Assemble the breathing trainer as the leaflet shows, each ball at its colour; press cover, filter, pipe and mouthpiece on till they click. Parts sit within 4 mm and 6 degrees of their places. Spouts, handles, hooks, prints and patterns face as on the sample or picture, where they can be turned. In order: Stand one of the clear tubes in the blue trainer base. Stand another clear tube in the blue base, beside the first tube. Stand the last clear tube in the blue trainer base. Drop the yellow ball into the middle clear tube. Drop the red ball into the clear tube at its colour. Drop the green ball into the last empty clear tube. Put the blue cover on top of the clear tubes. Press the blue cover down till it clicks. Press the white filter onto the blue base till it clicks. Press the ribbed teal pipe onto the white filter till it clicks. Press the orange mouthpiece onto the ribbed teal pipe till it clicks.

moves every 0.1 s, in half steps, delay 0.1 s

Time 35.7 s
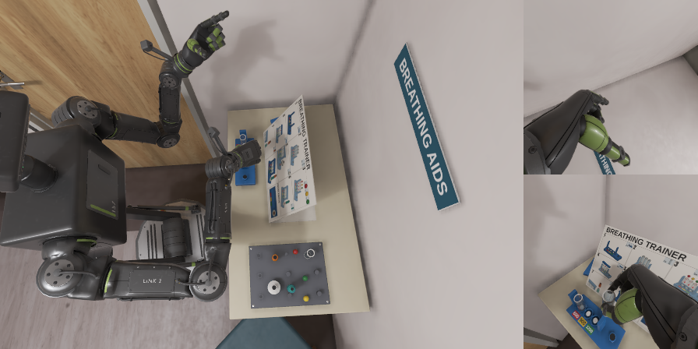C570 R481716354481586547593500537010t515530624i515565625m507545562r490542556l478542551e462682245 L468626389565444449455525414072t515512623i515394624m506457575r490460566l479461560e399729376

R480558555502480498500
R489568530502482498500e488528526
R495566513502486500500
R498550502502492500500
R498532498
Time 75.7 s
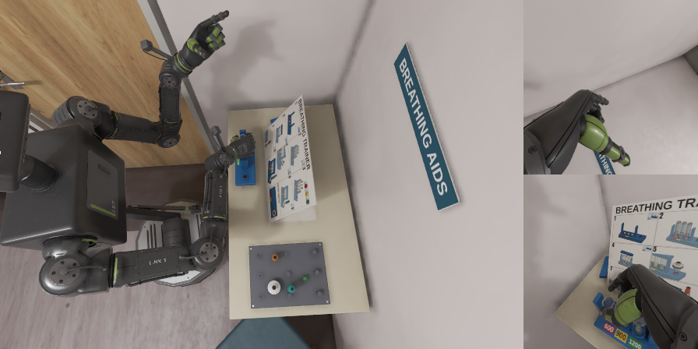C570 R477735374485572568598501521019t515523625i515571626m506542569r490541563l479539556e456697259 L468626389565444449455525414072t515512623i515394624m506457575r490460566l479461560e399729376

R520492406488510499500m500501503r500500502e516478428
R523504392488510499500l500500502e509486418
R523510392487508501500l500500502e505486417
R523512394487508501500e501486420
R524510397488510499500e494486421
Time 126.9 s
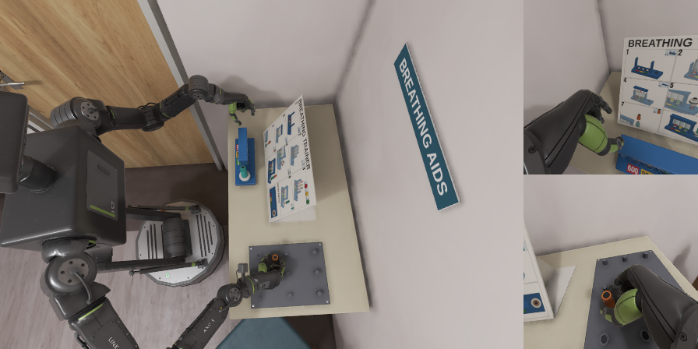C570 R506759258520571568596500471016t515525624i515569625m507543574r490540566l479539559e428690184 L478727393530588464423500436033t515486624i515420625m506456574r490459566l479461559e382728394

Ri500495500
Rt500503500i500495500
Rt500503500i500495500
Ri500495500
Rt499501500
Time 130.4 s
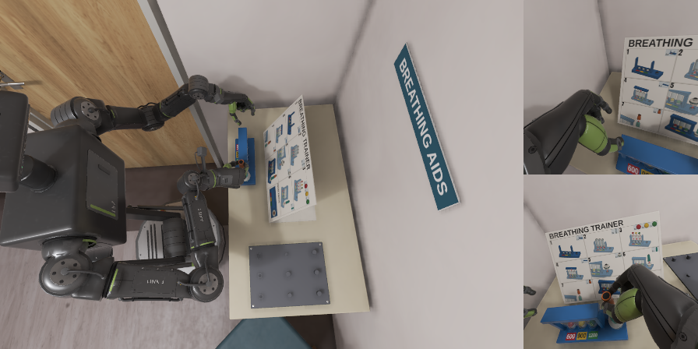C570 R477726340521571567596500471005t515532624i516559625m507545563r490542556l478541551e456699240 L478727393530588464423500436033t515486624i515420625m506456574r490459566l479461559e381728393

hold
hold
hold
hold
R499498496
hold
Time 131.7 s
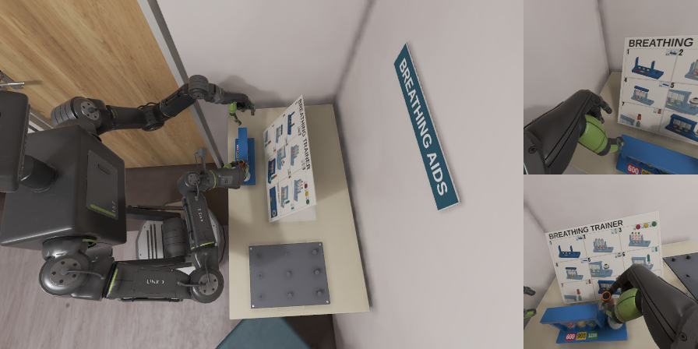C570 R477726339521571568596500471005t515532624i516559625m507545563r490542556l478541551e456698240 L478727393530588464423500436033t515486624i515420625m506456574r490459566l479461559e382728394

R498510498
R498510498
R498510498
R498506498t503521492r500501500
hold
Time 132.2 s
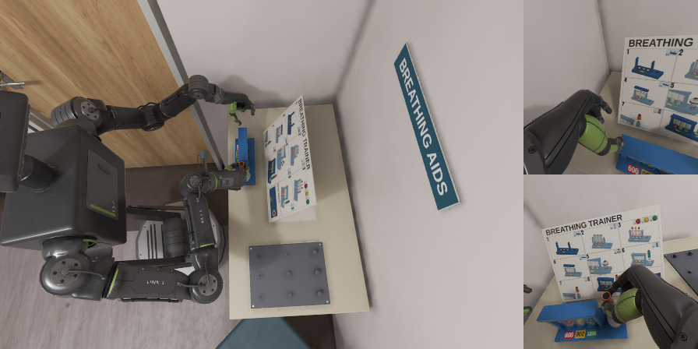C570 R477730339520570568596501471005t515532624i516559625m507545563r490542556l478541551e455700239 L478727393530588464423500436033t515486624i515420625m506456574r490459566l479461559e382728394

hold
hold
R498510498t504530487i506471485
R498520498t505532485i507468483
R497528495t504533485
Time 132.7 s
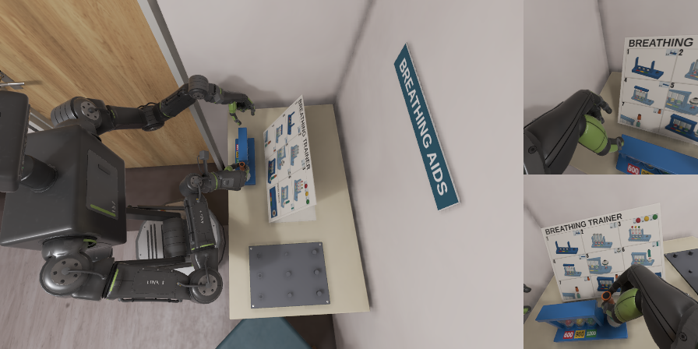C570 R477731339520570569596501471004t516533624i516559625m507545563r490543556l478541551e455701239 L478727393530588464423500436033t515486624i515420625m506456574r490459566l479461559e382728394

R497534493t503533484e495508497
R497536495i506468483
R499536496i506468483
hold
R498530498
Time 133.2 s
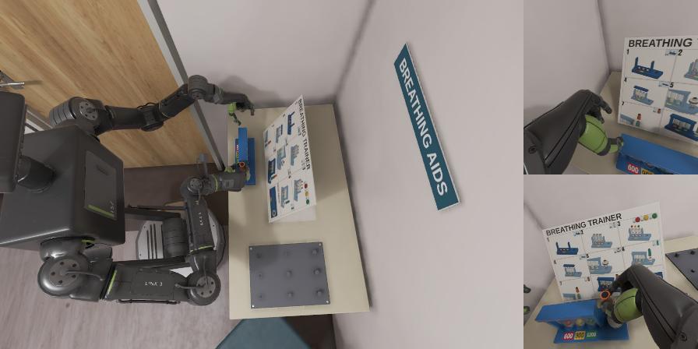C570 R477732339521568570596499471004t519533624i517558625m507545563r490543556l478541551e455701238 L478727393530588464423500436033t515486624i515420625m506456574r490459566l479461559e382728393

R498516498
R498504500
R500500500
hold
hold
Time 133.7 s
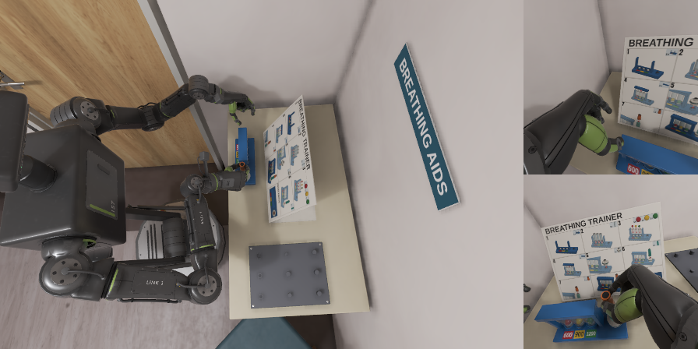C570 R478731339520570569596501471004t517533623i517558625m507545563r490543556l478541551e455701239 L478727393530588464423500436033t515486624i515420625m506456574r490459566l479461559e382728393

R498502498t502525490i504475488
R498500498t501509498i501491497
Rt500499500i500501500
R500494498t500497500i500503500
R498476498t500496500i500505500
R497456495t500490500i499512500m500498503r500498503l500499503e512478503
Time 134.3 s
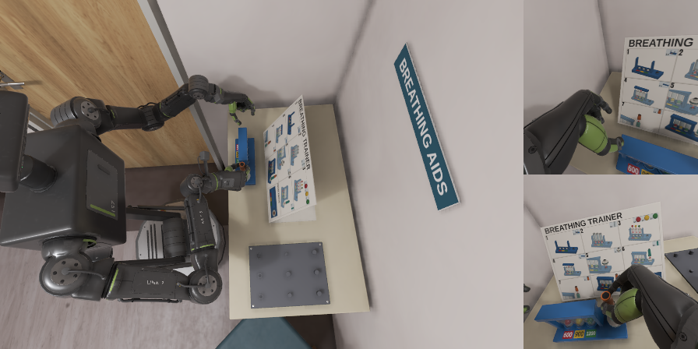C570 R478731339520570568596501471008t516530624i516561625m507545563r490543556l478541551e455701239 L478727393530588464423500436033t515486624i515420625m506456574r490459566l479461559e382728393

R495442487500500498500t500492500i499510500m500498507r500499503e515468495
R492438472t499495500i499506500m499499508r500498506l501498506
R482452449m499500506r500499504l501499503
R478470430t499500500m500500505
R480486432m500500502r500500502l500500502e491492439
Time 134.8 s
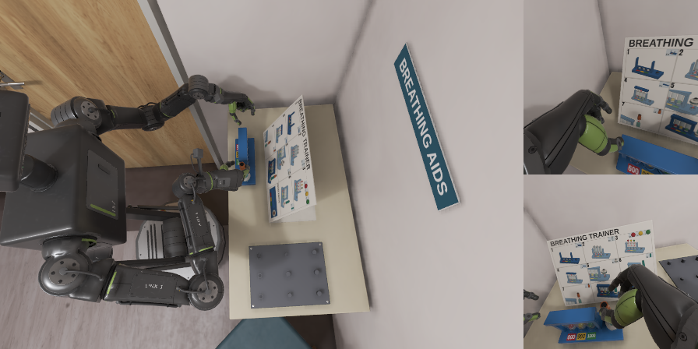C570 R476718333521570568596501470021t515521624i515572625m506543571r490541562l479539556e457694234 L478727394530588464423500436033t515486624i515420625m506456574r490459566l479461559e382728394

R484496450m500500502e492492453
R489500473r500500502
R496500491r500500502l500500502
hold
hold
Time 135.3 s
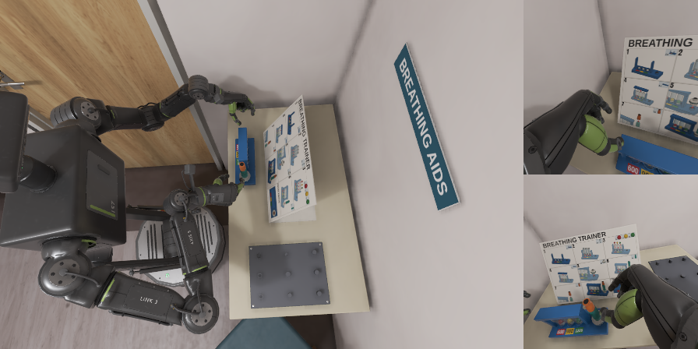C570 R473716322520570568596501471021t515521624i515572625m506543574r490541565l478539558e456693224 L478727393530588464423500436033t515486624i515420625m506456574r490459566l479461559e381728394

Rr500499501
hold
hold
hold
hold
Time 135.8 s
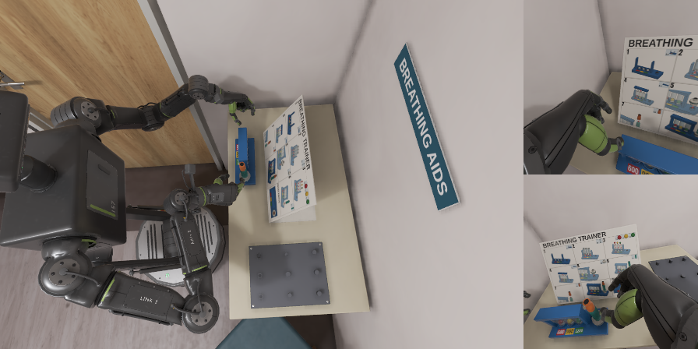C570 R473716322520570568596501471021t515521624i515572625m506543574r490540566l478539559e456693224 L478727393530588464423500436033t515486624i515420625m506456574r490459566l479461559e382728394

hold
hold
hold
hold
hold
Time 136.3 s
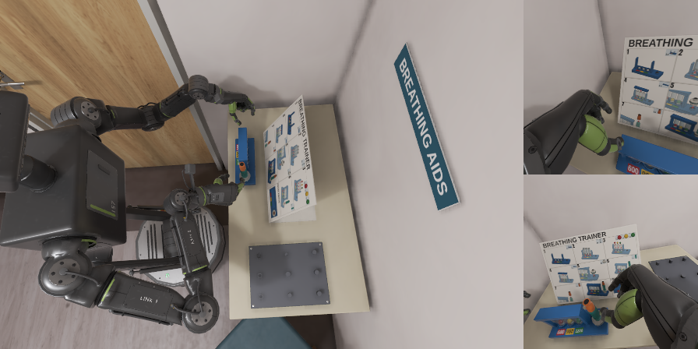C570 R473716322520570568596501471021t515521624i515572625m506543574r490540566l478539559e456693224 L478727393530588464423500436033t515486624i515420625m506456574r490459566l479461559e381728393

done
